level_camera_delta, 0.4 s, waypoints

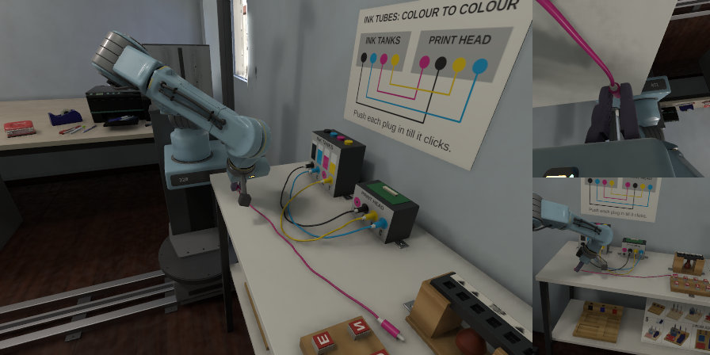R -78 345 621, -21 87 45, -90 1 -43, 11. Camera 388, 1 46 89, 100 -2 0

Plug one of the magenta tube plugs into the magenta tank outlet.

R523468513501529500489
